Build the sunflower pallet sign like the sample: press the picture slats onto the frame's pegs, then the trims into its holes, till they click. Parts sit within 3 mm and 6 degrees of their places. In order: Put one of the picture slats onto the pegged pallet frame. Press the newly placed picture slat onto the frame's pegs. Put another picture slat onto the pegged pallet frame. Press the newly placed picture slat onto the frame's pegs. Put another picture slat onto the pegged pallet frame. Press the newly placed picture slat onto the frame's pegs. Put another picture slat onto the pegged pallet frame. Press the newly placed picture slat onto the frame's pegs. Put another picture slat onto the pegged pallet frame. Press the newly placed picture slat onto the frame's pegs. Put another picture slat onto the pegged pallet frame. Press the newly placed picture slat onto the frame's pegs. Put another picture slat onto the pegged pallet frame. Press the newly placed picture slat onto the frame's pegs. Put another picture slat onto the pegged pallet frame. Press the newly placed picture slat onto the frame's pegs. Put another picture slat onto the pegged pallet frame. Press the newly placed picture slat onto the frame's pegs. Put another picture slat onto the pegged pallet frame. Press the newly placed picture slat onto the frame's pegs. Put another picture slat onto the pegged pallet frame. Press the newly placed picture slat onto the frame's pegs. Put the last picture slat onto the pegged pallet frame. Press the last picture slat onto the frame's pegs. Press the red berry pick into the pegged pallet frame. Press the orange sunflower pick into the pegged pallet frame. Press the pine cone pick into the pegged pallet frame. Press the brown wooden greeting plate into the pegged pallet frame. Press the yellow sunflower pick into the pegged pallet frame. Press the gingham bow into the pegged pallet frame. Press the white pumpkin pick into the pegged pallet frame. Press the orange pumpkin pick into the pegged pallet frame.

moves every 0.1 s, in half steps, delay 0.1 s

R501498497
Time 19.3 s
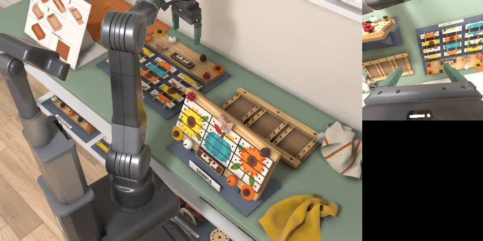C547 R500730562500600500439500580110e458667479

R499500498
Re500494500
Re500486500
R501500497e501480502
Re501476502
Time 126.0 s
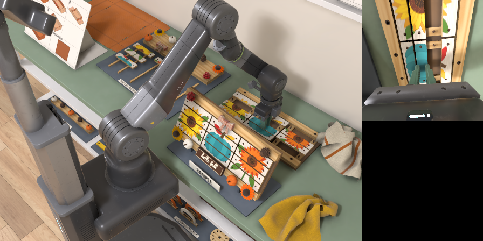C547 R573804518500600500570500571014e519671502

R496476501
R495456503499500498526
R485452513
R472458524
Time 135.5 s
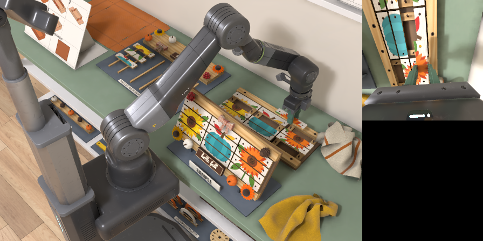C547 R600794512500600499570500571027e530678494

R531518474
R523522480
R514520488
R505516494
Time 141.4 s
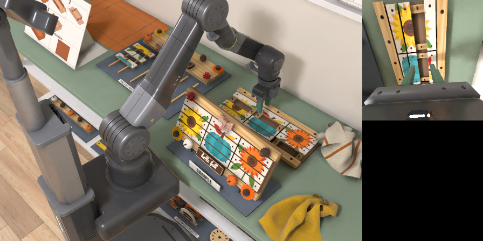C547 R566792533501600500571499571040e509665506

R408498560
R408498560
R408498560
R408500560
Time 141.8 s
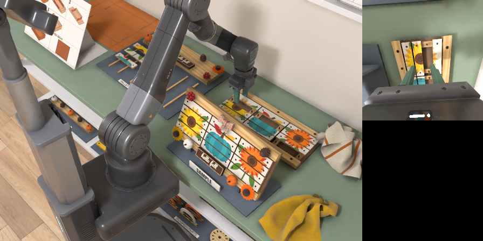C547 R546792547501600500571499571040e497662513

R408500560
R409498562
R410498559
R410500559500502500500
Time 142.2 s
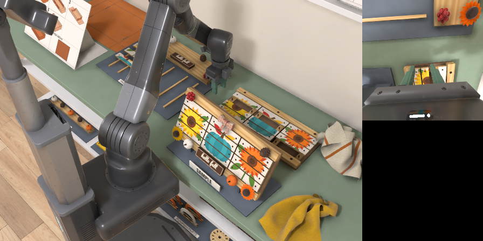C547 R526792560501600500571499571040e485660519

R408500560
R408498560
R408498557501500502500
R408498557
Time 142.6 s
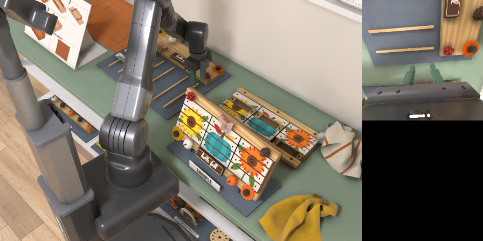C547 R506792573502600499572499570040e473661525

R410498559
R410498559
R410500559
R410498559
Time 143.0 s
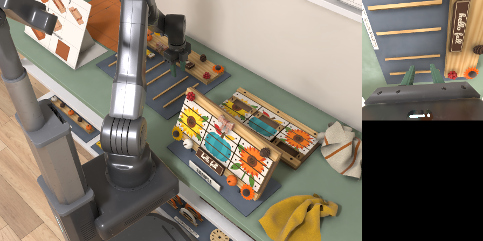C547 R486792587501600499572499570040e461664530

R408498560501502502500
R408498560
R410498559
R410498559
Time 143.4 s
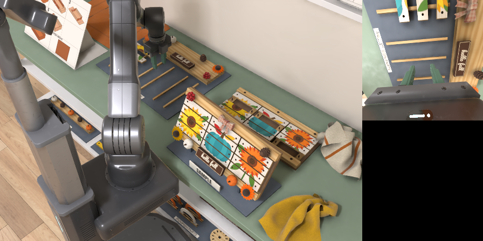C547 R466792600501600499572500569040e450668535

R410500559
R410500559
R411502558
R421508551
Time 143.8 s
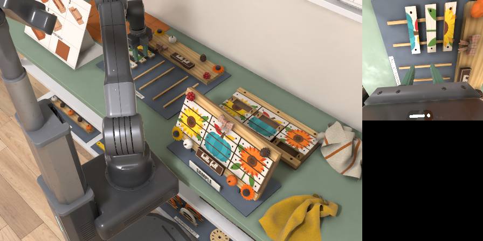C547 R446792613501600499572500569040e439676541

R433512543
R449516532
R464520522
R481518511
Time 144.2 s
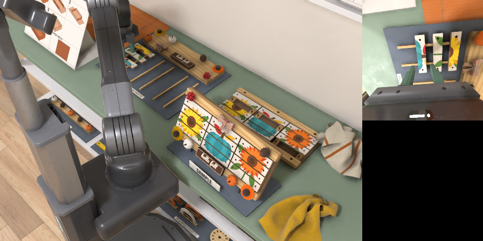C547 R434796621501600499572500569040e433684545

R491514504
R497510499
R500506500
hold
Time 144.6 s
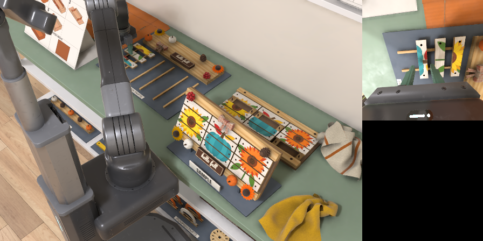C547 R433799622501600500572500569040e432686547

hold
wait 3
R502498496
hold
hold
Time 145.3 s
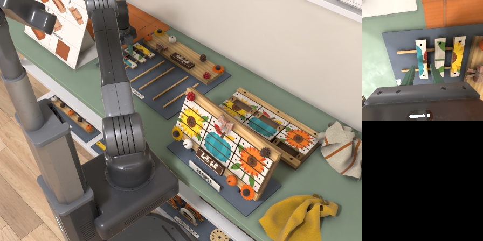C547 R433799622501600500572500569040e432685547

hold
R501520497500502500500
R501538497
R501536497
R501518497
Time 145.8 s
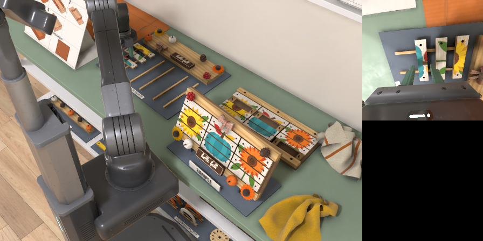C547 R433804621501600499573500569040e432689548

R501506497
hold
hold
R501498497500500500460
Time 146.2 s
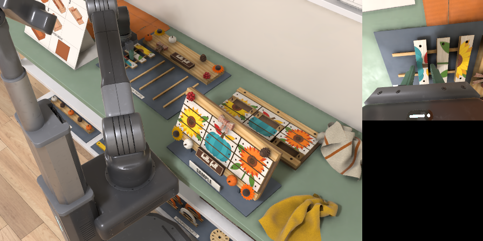C547 R434806621501600499573500569040e432689549

hold
hold
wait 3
R499496498
R499480498
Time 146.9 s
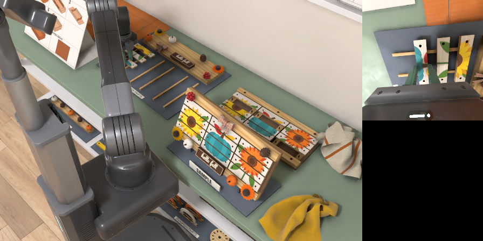C547 R434806621501600499573500569027e432689549

R499462498
R501456497
R501462497
R501478497
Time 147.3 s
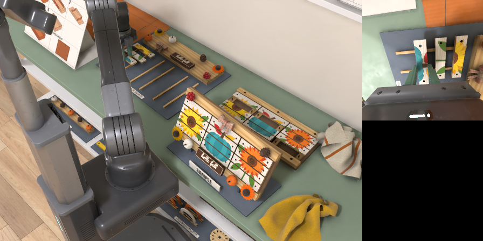C547 R433798621501600500573500569027e432685546

hold
hold
hold
R514486488
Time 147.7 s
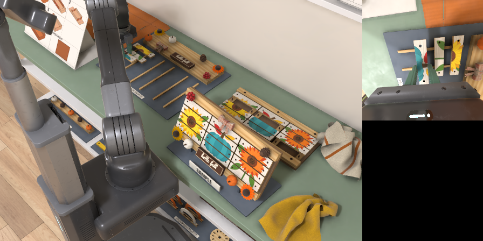C547 R433797621501600499573500569027e433685546

R532474476
R555472460
R573480448
R583488441
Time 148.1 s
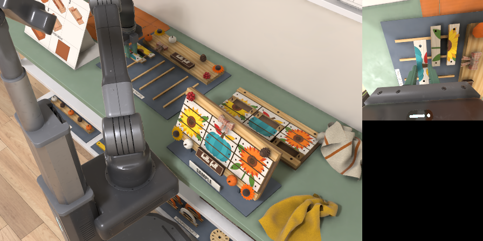C547 R444793614501600500573500569027e439676541

R588494438
R588498438499498498500
R588498438
R588498438
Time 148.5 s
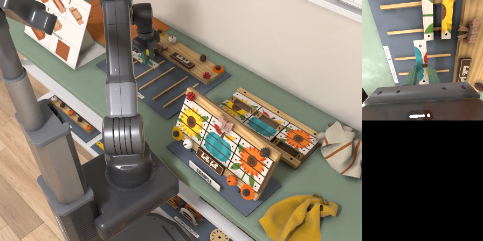C547 R464792601501600500572500569027e449669536

R587498436
R587498436
R588498438
R588498438
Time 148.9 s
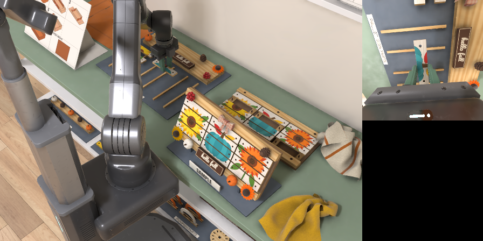C547 R483792588501600500572500569027e460664531

R587498436500498500500
R587498436
R588498438
R588498438
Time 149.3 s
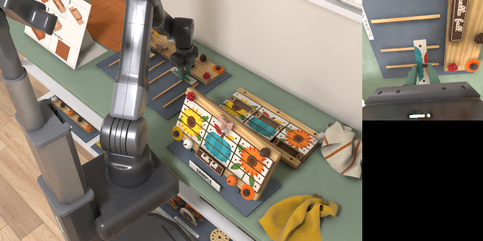C547 R503792575500600500571500570027e471661526

R588498438
R587498436
R587498436
R587498436499498498500
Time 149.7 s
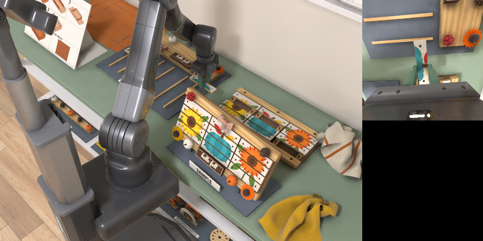C547 R522792562500600500572500570027e483660520

R587498436
R587498439
R588500438
R587500436
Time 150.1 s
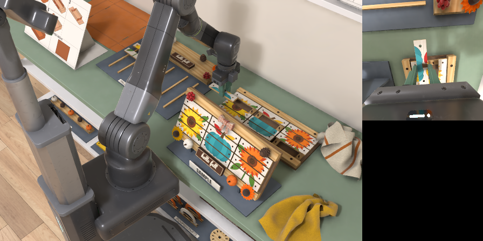C547 R541792549501600499571500571027e495661514

R587498436
R587498439
R587500439
R585504440
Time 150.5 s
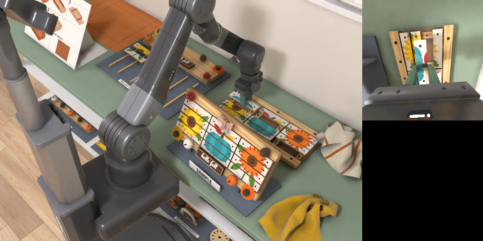C547 R561792535501600499571500571027e506664507

R580508443499498498500
R563512455
R545514467
R532518476
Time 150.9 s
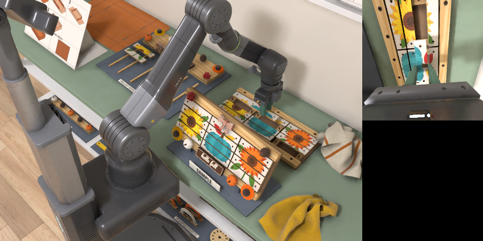C547 R575795526501600499570500571027e516668503

R524522481
R512520489
R504514495
R502508499
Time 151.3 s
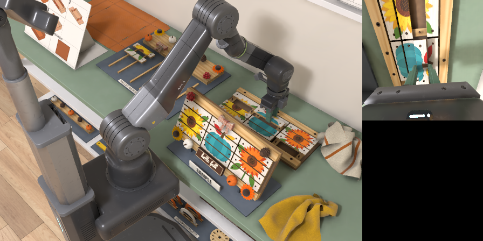C547 R579799523501600499570500571027e519672503

R499506498
R497502499
hold
hold
hold
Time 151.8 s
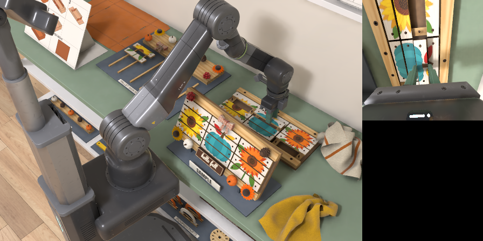C547 R579800523501600499570500571027e520672503

hold
hold
hold
R497498499
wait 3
R498506501
R498514501
R500514500
R499510498
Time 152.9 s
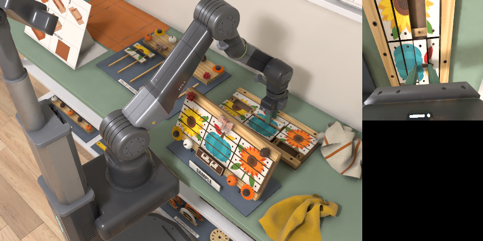C547 R579802523501600499570500571027e521674504

hold
hold
hold
R500500500500500500510
R500500500500500500507
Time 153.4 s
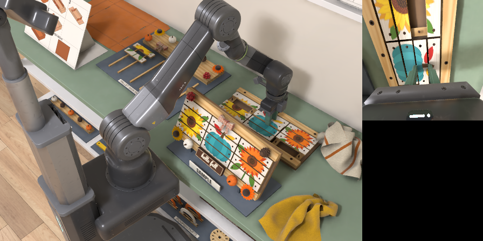C547 R579803523501600499570500571027e521674504

hold
R497498499
hold
hold
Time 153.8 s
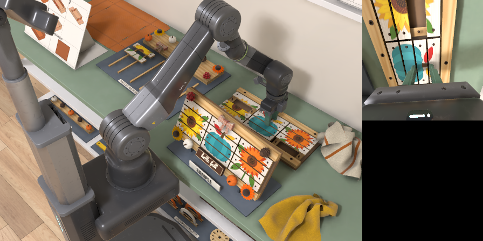C547 R579804523501600499570500571034e521674504

R497494499
R496486501
R496486501503500501480
R498492501
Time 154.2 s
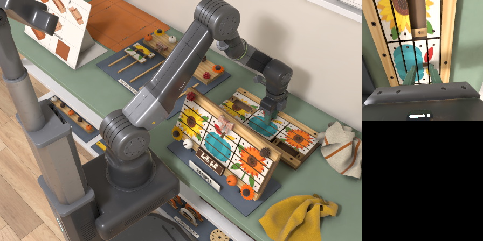C547 R578802524501600500570500571034e520673504

R499498498500500500500
hold
hold
hold
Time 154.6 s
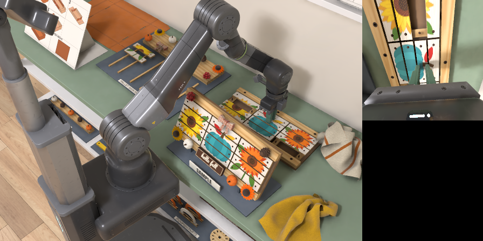C547 R578802523501600500570500571014e520673504

R500502500
R500510500
R497516499
R497518499
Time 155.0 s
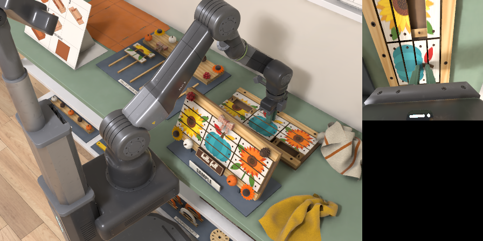C547 R578803524501600500570500571014e521674504

R497520499
R497526499
R499528498
hold
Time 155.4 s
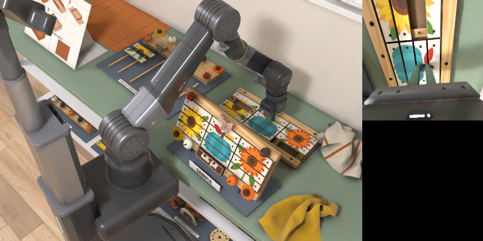C547 R578804524501600500570499571014e521675504

hold
R497514499
R497496499
R496476501
R492456503500500500526
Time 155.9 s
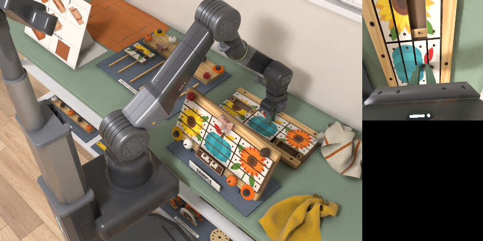C547 R578803524500600499570500571014e520673504

R482450510
R470458520
R451470538
R432480553
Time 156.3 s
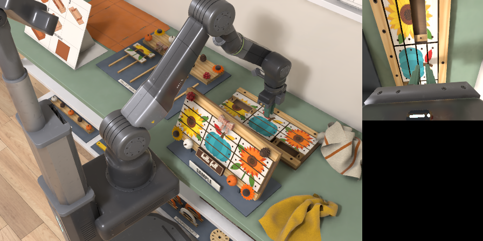C547 R574794527500600500570500571033e513667504

R420488564
R415494567
R412498567
R412498567500502500500
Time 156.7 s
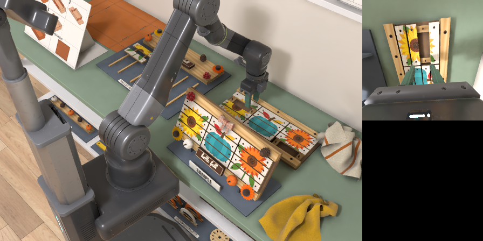C547 R556792541501600499570500571040e502663511

R412498567
R413500568
R415500567
R415500567
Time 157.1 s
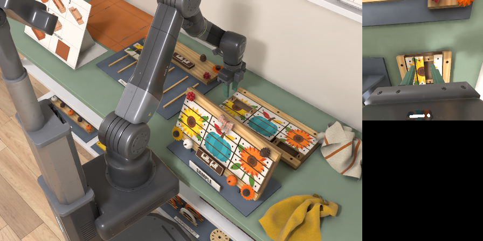C547 R537792556501600499571500571040e490662518

R412498567
R412498567
R415498567
R415500567503502501500
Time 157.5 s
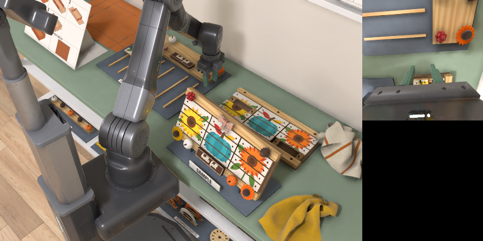C547 R518792571501600499571500571040e479663525

R414500566
R414498566
R414498566
R415498567
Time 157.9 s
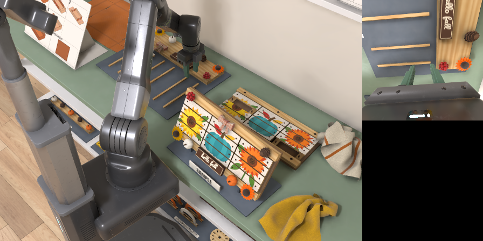C547 R500792586501600500571500570040e468666531

R415498567
R414498566500502500500
R414498566
R415498567
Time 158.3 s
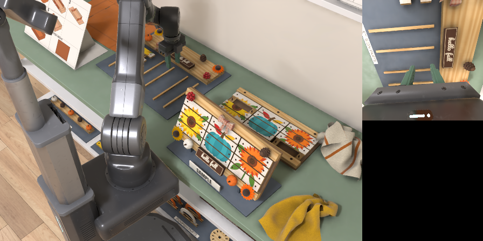C547 R481792601501600499572500569040e457671537

R414500566
R414498566
R414500566
R416502565
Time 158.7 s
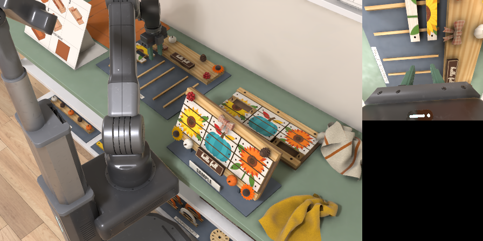C547 R462792615501600499572500569040e447679544

R424508559
R437512550501502502500
R453516537
R466518525
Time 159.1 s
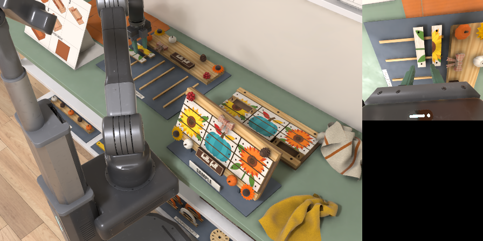C547 R446794628501600499573500569040e439688549

R480518513
R491516504
R497510499
R499506498
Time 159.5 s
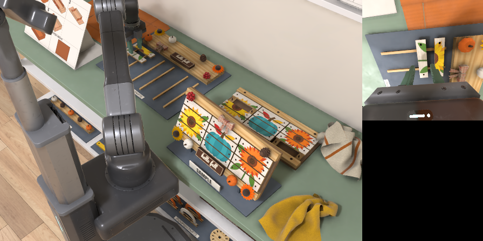C547 R443799631501600499573500569040e438692551

hold
hold
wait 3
R502496496
hold
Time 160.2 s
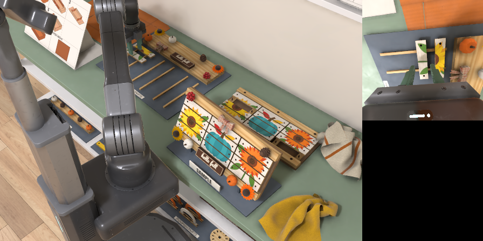C547 R443799631501600499573500569040e438692551

hold
hold
R501520497
R501538497
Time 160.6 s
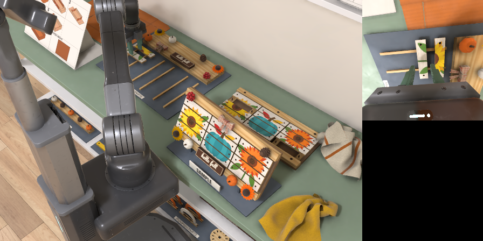C547 R443801631501600499573500569040e438693552

R501534497
R499518498
R501508497
hold
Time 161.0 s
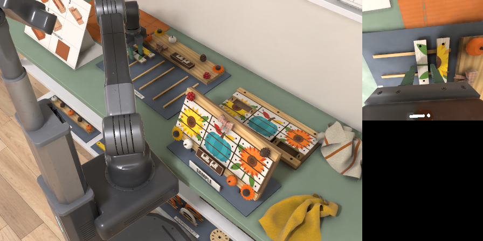C547 R443806630501600499573500569040e437696553

hold
R499496498500500500460
hold
hold
R501498497
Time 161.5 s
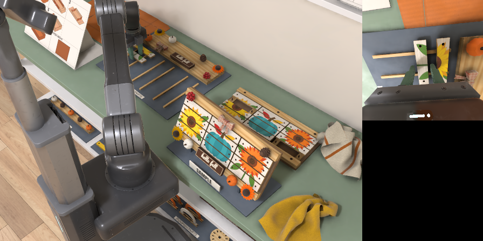C547 R443806631501600499573500569034e437696553

hold
hold
R501494497
R501478497
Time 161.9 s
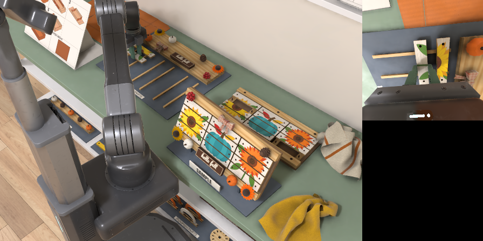C547 R443806631501600499573500569027e438696553

R501462497
R499458498
R499464498
R499478498
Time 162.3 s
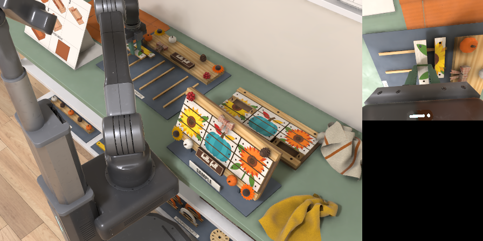C547 R443798631500600499573500569027e438692551

hold
hold
R501498497
R501494494
R512484485
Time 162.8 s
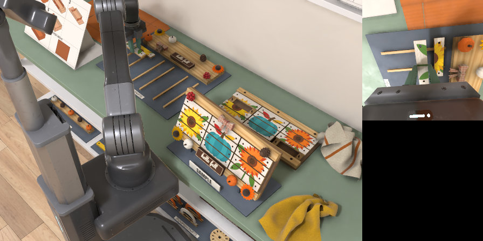C547 R443797630501600499573500569027e438691551

R527474472
R548474450
R566480433
R575488425
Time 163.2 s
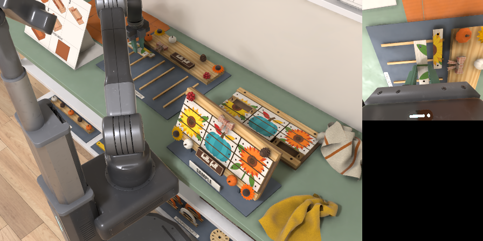C547 R451793623500600500573500569027e443681545

R577494421
R579498420499498498500
R579498420
R577498421
